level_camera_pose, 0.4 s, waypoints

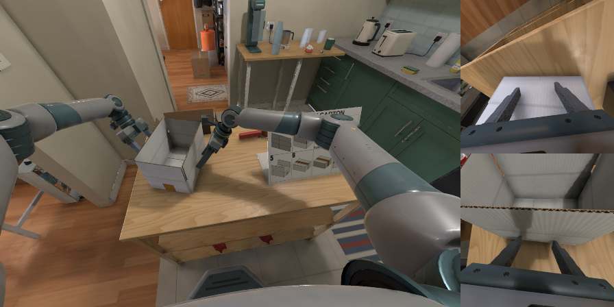R -128 571 471, -53 84 -10, 13 20 97, 80. L -349 571 502, 48 84 -24, 14 20 97, 91. Base. Head -8 48. Camera 643, 0 75 66, 100 0 0
R468643368447584490513520597080 L413643376548584476514520597091 B500500500 E500500

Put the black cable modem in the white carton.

R475624355453588505515502599128 L403624365546589492513502599128 E501500
